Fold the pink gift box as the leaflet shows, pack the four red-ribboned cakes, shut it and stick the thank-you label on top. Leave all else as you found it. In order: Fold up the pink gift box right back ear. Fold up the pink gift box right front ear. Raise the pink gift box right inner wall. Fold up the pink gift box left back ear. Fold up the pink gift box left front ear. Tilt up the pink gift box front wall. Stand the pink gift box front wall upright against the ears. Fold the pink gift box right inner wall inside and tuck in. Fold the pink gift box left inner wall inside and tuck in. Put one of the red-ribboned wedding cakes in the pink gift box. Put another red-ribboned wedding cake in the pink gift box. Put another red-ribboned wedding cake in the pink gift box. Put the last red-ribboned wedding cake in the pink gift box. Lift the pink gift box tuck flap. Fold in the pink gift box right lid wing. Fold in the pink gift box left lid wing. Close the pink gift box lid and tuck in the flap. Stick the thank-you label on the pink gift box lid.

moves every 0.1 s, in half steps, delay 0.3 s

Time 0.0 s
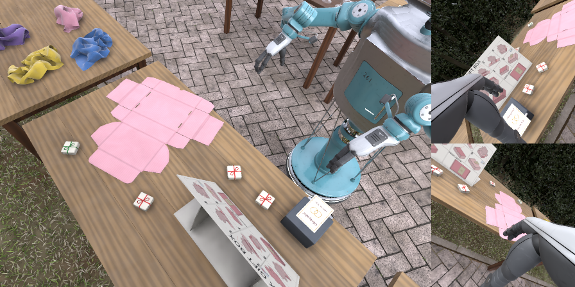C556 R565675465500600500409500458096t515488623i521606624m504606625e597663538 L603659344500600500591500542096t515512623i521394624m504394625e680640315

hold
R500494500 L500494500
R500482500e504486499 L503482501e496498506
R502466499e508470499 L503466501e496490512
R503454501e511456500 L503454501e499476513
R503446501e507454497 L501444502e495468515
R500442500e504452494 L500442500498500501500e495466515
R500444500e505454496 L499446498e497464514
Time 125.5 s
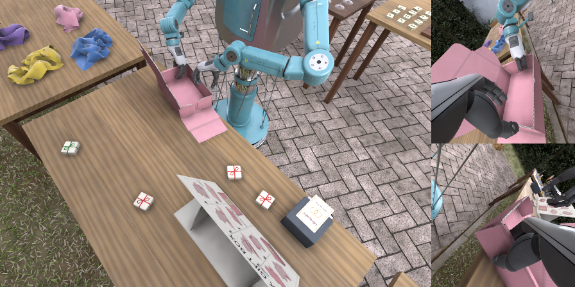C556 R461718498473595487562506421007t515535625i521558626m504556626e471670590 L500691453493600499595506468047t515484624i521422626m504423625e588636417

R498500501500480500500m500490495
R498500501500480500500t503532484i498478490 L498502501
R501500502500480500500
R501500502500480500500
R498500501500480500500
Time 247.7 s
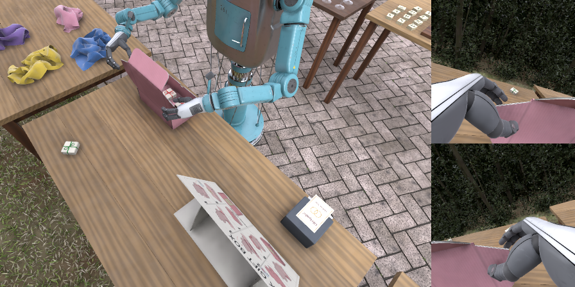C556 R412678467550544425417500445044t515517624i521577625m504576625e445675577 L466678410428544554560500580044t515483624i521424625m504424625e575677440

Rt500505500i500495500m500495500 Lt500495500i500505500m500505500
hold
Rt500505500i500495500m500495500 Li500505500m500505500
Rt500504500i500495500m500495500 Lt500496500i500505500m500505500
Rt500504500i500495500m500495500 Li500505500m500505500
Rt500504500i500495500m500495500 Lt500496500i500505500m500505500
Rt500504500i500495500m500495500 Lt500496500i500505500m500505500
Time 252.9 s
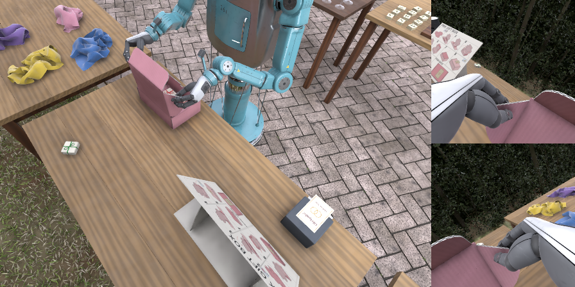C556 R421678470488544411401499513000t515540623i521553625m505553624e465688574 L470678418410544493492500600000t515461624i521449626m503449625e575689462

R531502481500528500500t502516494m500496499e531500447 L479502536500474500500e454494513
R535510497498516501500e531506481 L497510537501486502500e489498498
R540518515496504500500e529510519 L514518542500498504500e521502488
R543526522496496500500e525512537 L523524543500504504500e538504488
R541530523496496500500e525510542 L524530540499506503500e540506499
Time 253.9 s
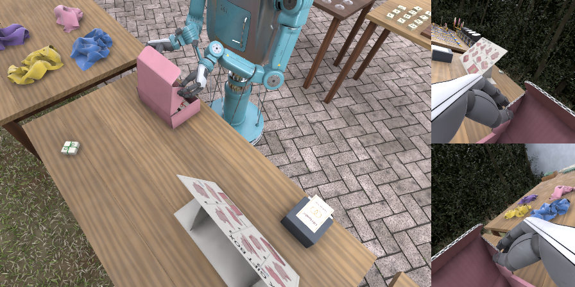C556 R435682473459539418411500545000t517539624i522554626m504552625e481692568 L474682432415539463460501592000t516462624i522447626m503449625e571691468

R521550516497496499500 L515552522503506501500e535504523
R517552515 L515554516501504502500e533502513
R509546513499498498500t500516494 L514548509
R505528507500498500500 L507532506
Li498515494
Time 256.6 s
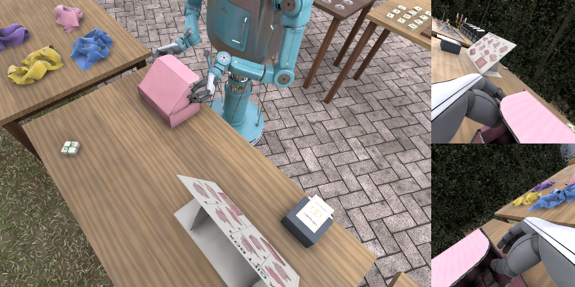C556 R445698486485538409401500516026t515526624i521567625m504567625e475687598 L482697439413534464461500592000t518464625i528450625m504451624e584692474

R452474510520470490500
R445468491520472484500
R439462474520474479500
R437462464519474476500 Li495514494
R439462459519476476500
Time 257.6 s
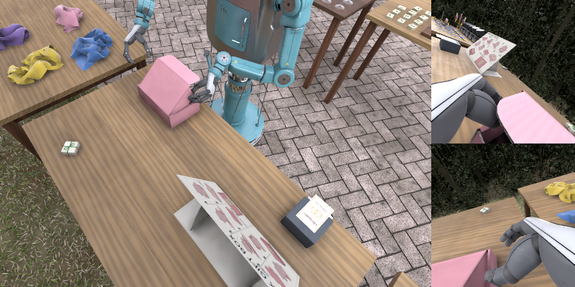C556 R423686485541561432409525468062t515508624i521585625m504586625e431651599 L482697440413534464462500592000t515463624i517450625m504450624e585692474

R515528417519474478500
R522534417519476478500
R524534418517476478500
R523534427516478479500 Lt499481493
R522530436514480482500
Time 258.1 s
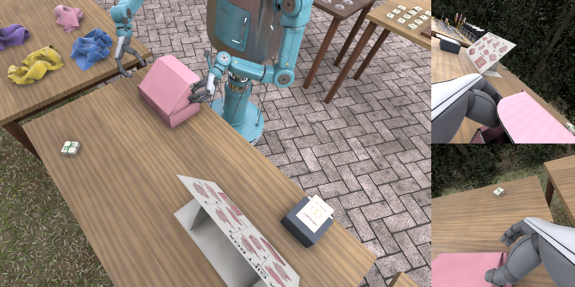C556 R422689468567558454426550454062t515508624i521585625m504586625e427652572 L482697440413534464462500592000t516463624i519450625m504450625e585692474

R522528445513484484500
R521526460510490492500
R521524477
R519522488
R521522492500500500500
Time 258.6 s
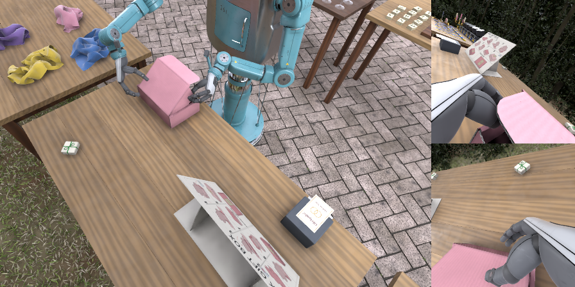C556 R430696450584548477447568449062t515508624i521585625m504586625e435650539 L482697440413534464462500592000t516463624i519450625m504450625e585692474

R522522491
R521522492 Lt498481492m500502499
hold
R504504499
hold
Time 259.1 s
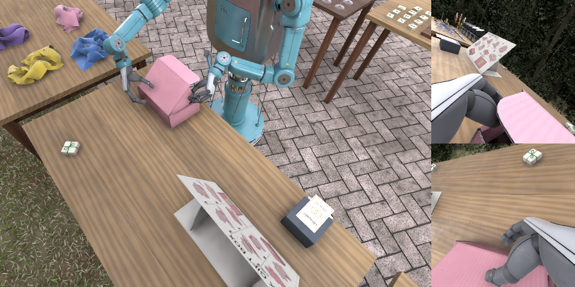C556 R436702446586548480449570450062t515508624i521585625m504586625e439651533 L482697440413534464462500592000t516463624i519449625m504450625e585692474

hold
Lt497482493
Lt499491498i500506498m500501500
Lt501500500i500499500m500499500
Lt500501500
Lt500501500i500498500m500498500
Lt499502499i500498500m500497500
Lt499503499i499497500m500496500
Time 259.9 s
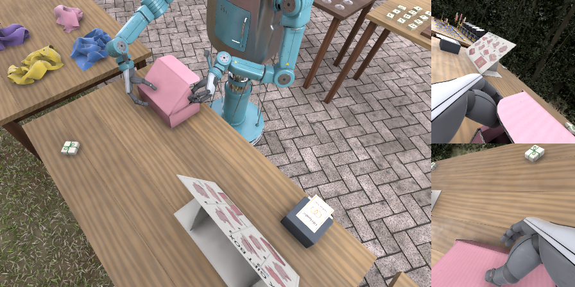C556 R437703446585548480449570450062t515508624i521585625m504586625e440652533 L482697440413534464462500592000t516464625i519449626m504449625e585692474

Lt499508500i500485501m500489500
Li501489499m500489500
Lt500503500i502493499
Lm500497501
Lt500499500
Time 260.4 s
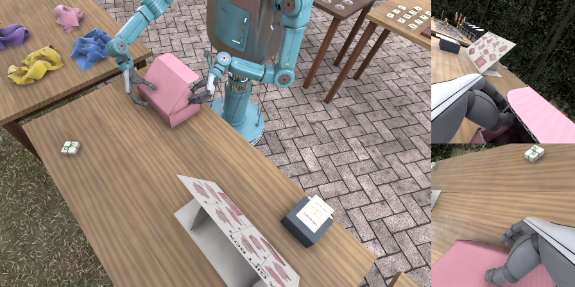C556 R437703446585548480449570450062t515508624i521585625m504586625e440652533 L482697440413534464462500593011t515469624i519442626m504443625e585692474

hold
L506502504499510498500
L514504514500526496500
L520504518500536496500
L521502516501540497500i501499500m500501500
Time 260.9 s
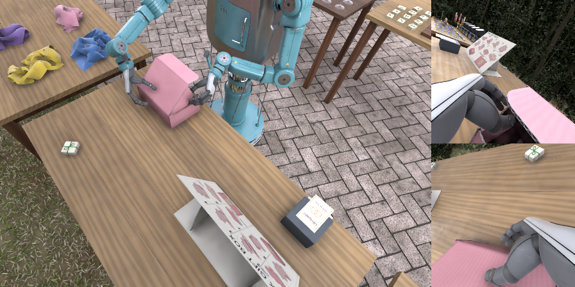C556 R437703446585548480449570450062t515508624i521585625m504586625e440652533 L482697440413534465463500593021t515472624i521435625m504435626e585692474

L526500505502538493500t500495500i501504500m500504500e564462433
L534494493501536485500
L538490483499536481500
L538484477498534479500t501496499m500503499
L528476472496532478500t501500500m501500500
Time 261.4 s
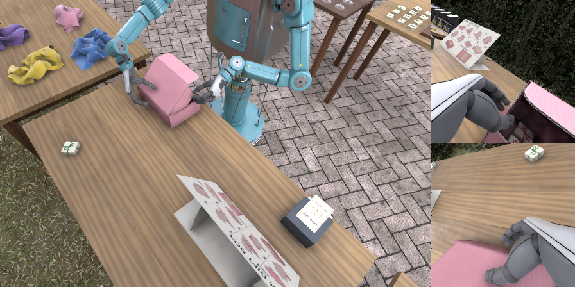C556 R437703446586548480449570450062t515508624i521585625m504586625e440652533 L488698444408539493493500600017t515469624i521437625m504438626e599687463

Rt499500500 L515464473489528476500t500501500
L501452474481526477500m500499500
L489444476477524479500e482446436
L479442484475522480500e468456446
L475444497473520480500e458470456
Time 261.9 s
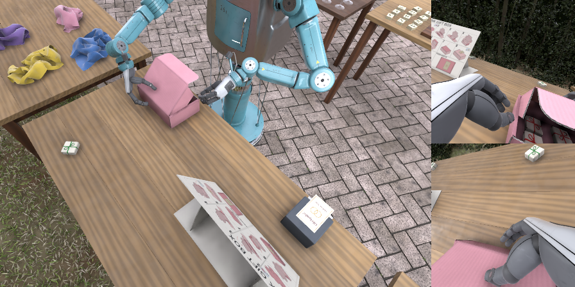C556 R437703446586548480449570450063t515508624i521585625m504586625e440652533 L495692439419557515522505598012t515467624i521439625m505440625e610670442

L472452515472520478500
L470464533472522478500
L469472548473522480500
Rt498500499 L470478556473522480500
L471484563473522480500
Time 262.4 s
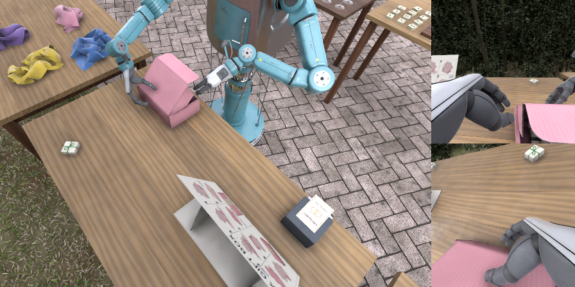C556 R437703446586548480449570450063t516508624i521585625m504586625e440652533 L490679438435574514542521588013t515467624i521439625m504439625e602660429

L471490565472522478500e412510500
L475498568472520478500e410508505
Rt499500500 L476504567473520480500e412506510
L479510568475522480500
Rt499500501 L481514567475522480500
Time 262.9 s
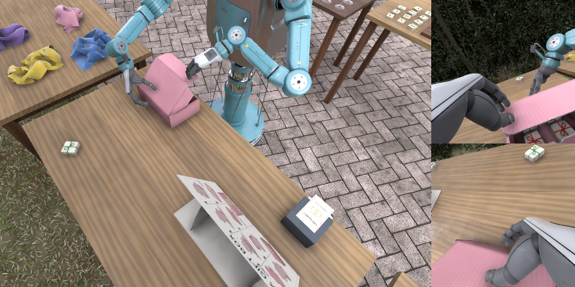C556 R437703446585548480449570450063t515508624i521585625m504586625e440652533 L483676453452588505563531571013t515467624i521439625m504439625e582663427

L482518569472522478500
L483518568472522478500
L488514552481516484500
L495508526
hold
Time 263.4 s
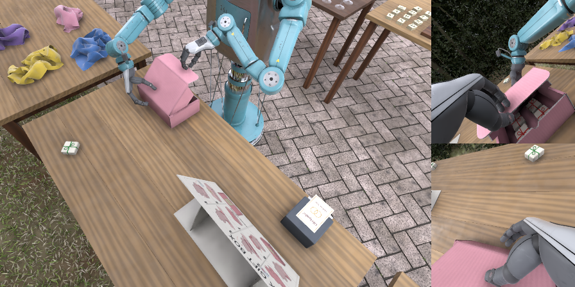C556 R437703446586548480449570450063t515508625i521585625m504586625e440652533 L478679470469594490581532550013t515467624i521439625m504439625e560665432

L500500500500500500500
hold
L499502498
R500502504498504501500 L499506496
R501502508497506503500 L496510495
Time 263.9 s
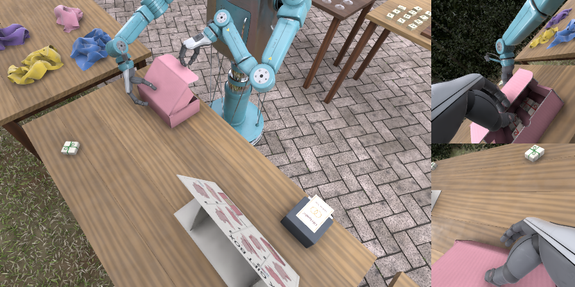C556 R437703446586548480449570450063t515508625i521585625m504586625e440652533 L477681475473595486585531544013t515467624i521439625m504439625e552666436

R501502513497506503500 L497512497
R502502512499506503500e484506532 L497514497501498502500
R501502508t497500499 L499524498499498503500m500499501e512504498
Rt496500499 L499534498496500506500e519506499
R501502502498500501500 L496538495494500513500e525512499
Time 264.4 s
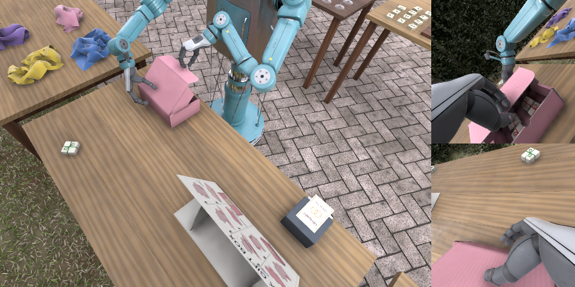C556 R437703447584549476446568451062t517508625i521585625m504586625e438654538 L477682474473595486584531544013t515467624i521439625m504440625e553666435

Rt496499500 L493540492492500518500m500498501
L487536488490500519500
R500500500 L483534485488500520500
L482532481489500521500m500496502
R500500500498500501500 L480530482491500521500
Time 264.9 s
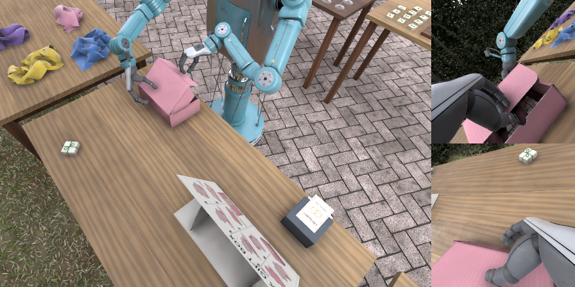C556 R437703448583549475445568451062t515508624i521585625m504586625e436654540 L475691473464591481581541543012t515467624i521439625m504441625e558668435

Rt498499500 L477528479490500519500m500495502
L477526479491500516500
R502504499t498499500 L485518484495500510500m500494502
hold
hold
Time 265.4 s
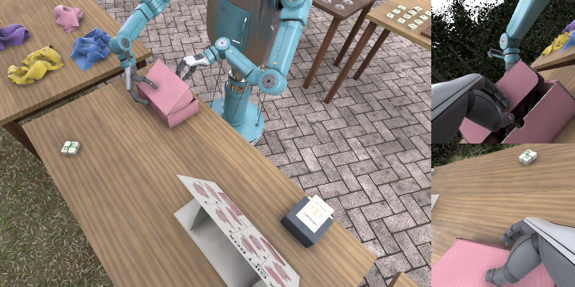C556 R437703448583549474445567451062t515509624i521585625m504586625e436654541 L470698468448581472572559538012t515467624i521439625m504441625e563672437

R503504501499500503500
R501504504497502508500 L499508498500502500500
R503506507492504512500 L500514500499504503500e503496497
R504508509490504512500t497499500 L502518499499504503500
R504508511488504513500 L500518500498504505500m500496501
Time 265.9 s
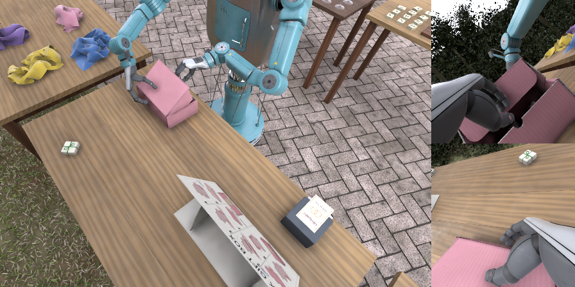C556 R437703448583550474444567451062t515508624i521585625m504586625e436654541 L469699467445578471570562536013t515467624i521439625m504440625e564672437

R505510509489502515500 L503520501498502505500
R507510508489500515500t493499499 L503518503498502505500
L501510502500500504500
Rt491499499 Lm499496501
Rt490498500 L497498497500500500500
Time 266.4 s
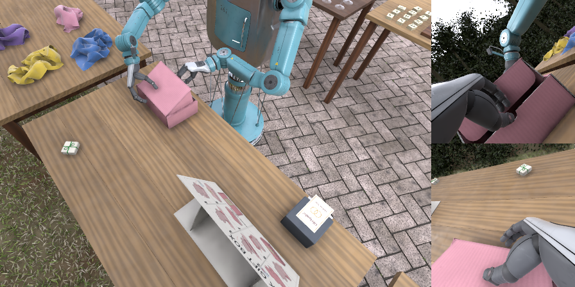C556 R437704449576556466436555447062t519508625i521585625m504586625e434657549 L470704468441575471568566533013t515467624i521439625m504439626e566673437

Rt489498500 L497498497
Rt488498500
R505506502497500510500
R506504504493500522500t487498499
R507502508490500530500
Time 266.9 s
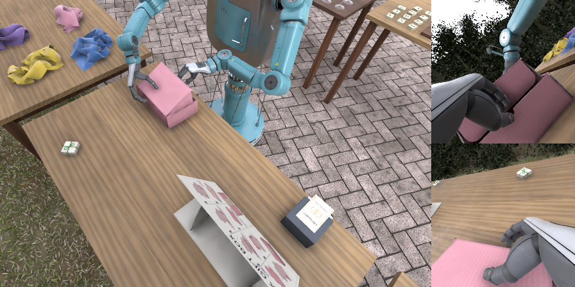C556 R437704449575556465435553446062t519509625i521585625m504586625e434657551 L471705469440574471567567532013t515467624i521439625m504440625e567674438

R510502509490500534500t487498498
R511502511490502534500t486497498
R511504511490502534500t485497498 Lm500494502
R513506512490502534500t485496499
R517506517490502534500t484495499 L497496497
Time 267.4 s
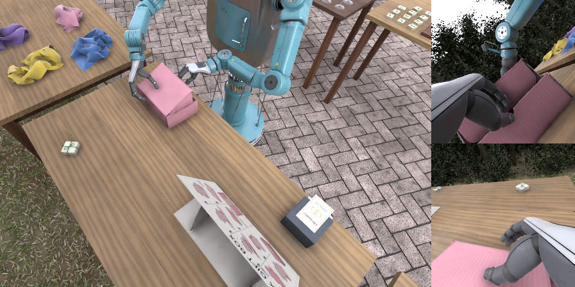C556 R437702450562567459425535444061t518510624i521585625m504586625e432658556 L471705469440575471567567532012t515467624i521439625m504441625e567674438

R519508523491502533500t484493499 L497494499m500493502
R523512526493500531500t483490498 L497494499
R526516529494500524500t482487498e510520531 L504490499m500492502
R526522529t481483498 L512486498
R525526527t481480498 L519480488502500495500m499490503
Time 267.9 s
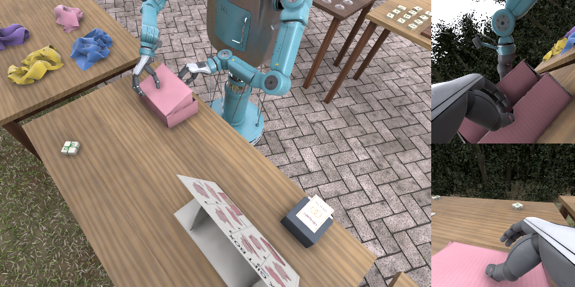C556 R439699452541577450417507444054t518516624i521585625m504586625e433661562 L471705469440575471567567532012t515467624i521439625m504442625e567674438

R526530524t482477497 L523472472506506487500
R526534524t481474497 L524466452507510480500m499489503e529444442
R529536525t481470496 L526464439510510475500m499488503e534426433
R529538525t482468496 L527462436513512472500m499485504e535418435
R522518519t492482495 L532468443514514469500m500499500e540414442
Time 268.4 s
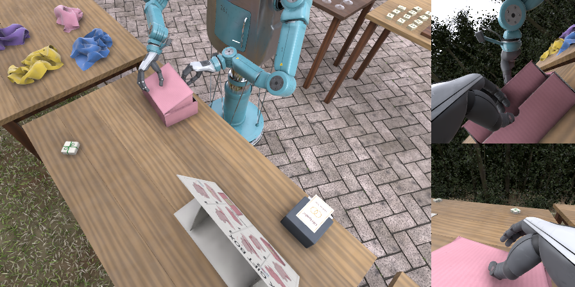C556 R443699457534578447417499445049t516522623i521585625m504586625e434663568 L477702467444579475572561531011t515467624i521439625m505444624e571672435

R519520516t508503502i500496500m499497500 L528476457510510477500m500506498
R512518510t513519505i500492500m499492500 L513486478504506488500m500507498
Rt512528504i500488499m498489499 L502496495m500505499
Rt507522501
Rt504514499m498488500
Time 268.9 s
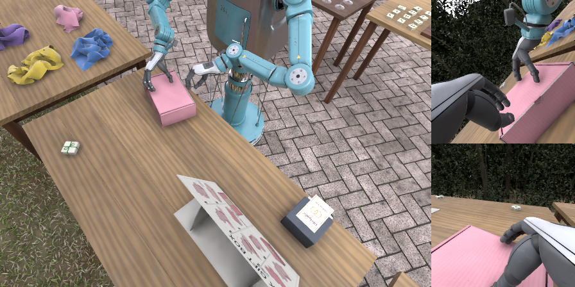C556 R448702461534578448417498444078t505494622i521583625m506592625e436666572 L485695454461591487586541528015t515467624i521439625m504436626e581653421

R506510504505498496500t502492499i500512501m498496501 L499498503500498500500t500504500i500496500m500496500
R502494506508488503500 L488480520500490504500t500509500i500491500m500491500
R500474506511476511500t500501500i500497501 L476458539498482507500
R492458507508468516500t500509500i500488500m498492500 L468446551497480508500
R487456509509468518500t500512500m499488500 L469448548497480508500e413526529
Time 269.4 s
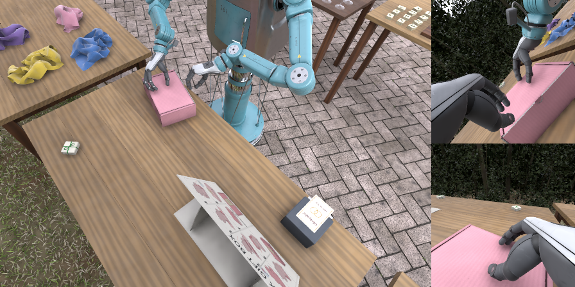C556 R448702462534579449418498443054t515515624i521580625m506589625e436666572 L485694454461591486587541529017t515469624i521437625m504437625e581652420

R480466514509468518500t500504500m500488500 L482468531498488505500
R472474517507468519500t500502500i500498500m500493500 L494488511499494503500
R465480520507468519500t500502500m500495500
R461484521507468519500t500501500i500497500m500499500
R460486524509468518500t500508499i500494499m500498500
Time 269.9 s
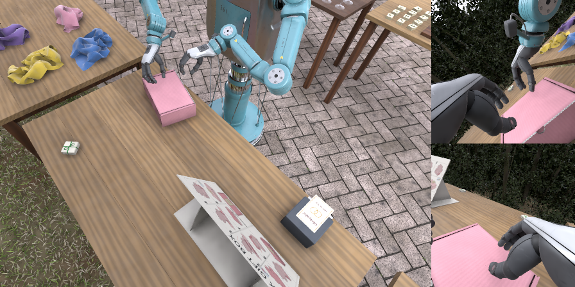C556 R445694465532588465437492423036t515522624i521571626m504574625e428655572 L478683464459589479579546540031t515476624i522430625m504431625e563658426

R460486524509468518500t500501500i500499500m500499500
R462484523507468519500i500502500e485452510
R462486523507468519500
R460486524508468521500 L500500500
R463488525508468521500
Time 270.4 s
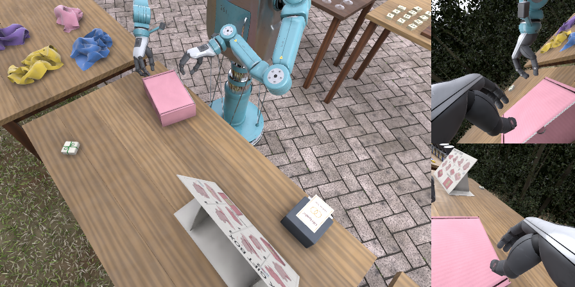C556 R435690471525594479463489408028t515526624i521567625m504571625e423643576 L478683464458588479579547540031t515476624i522430625m504431625e563658426

R463488525509468518500
R463488525509466518500
R462486523507466519500
R464486523508468521500
R463486525508468521500
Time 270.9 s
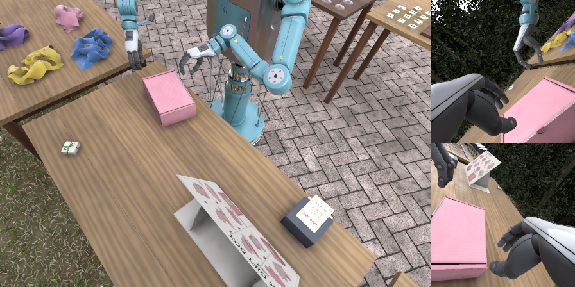C556 R424687478513599491492492401031t515524624i521570625m504570625e421634578 L478683464458588479579547540031t515476624i522430625m504431625e563658426

R466488524507470519500
R478492515504480511500
hold
R498500501
hold
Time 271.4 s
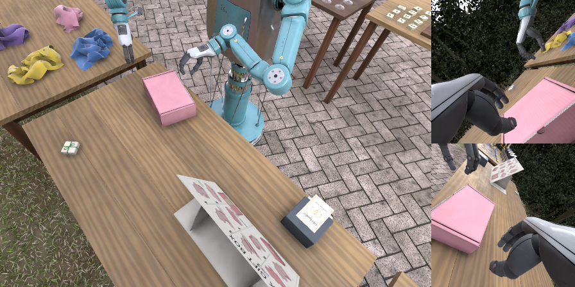C556 R415683485498600499521499402031t515524624i521570625m504570625e420631578 L478683464458588479579547540031t515476624i522430625m504431625e563658426

hold
B500502500
B501507502
B501513503
B502521505
B502528507
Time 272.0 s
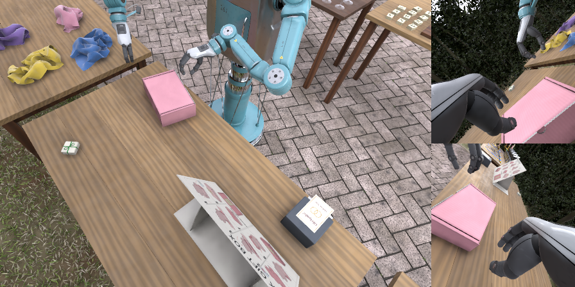C556 R414683485497600499522500403031t515524624i521570625m504570625e420631578 L479683464459588479579547540031t515476624i522430625m504431625e563658426

B503534508
B503540509
B504546511
B504551513
B505556514
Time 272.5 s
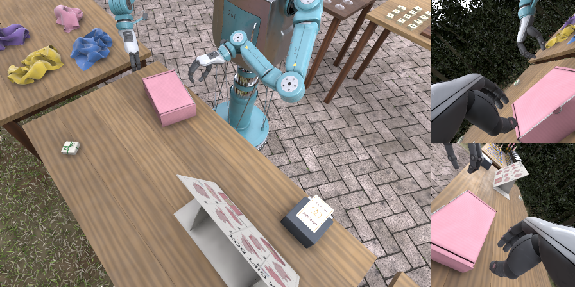C556 R425683470497600499525500403031t515524624i521570625m504570625e427631566 L490683451459588478578547542031t515476624i522430625m504431625e574658417

B505560514
B505564515
B505567516
R502500499 B505569517
B505571517
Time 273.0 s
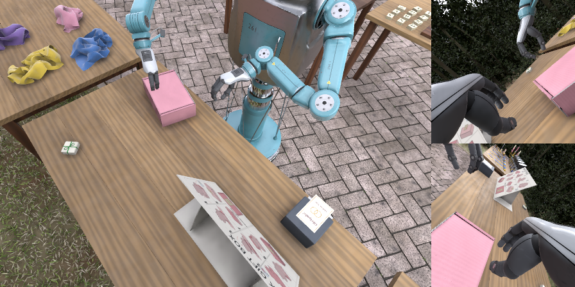C556 R448683441497600499530500404031t515524624i521570625m504570625e445631538 L514683425460588476576547546031t515476624i522430625m504431625e598658396

B505572517
B506572517
B506571517
B505570517
B505568517
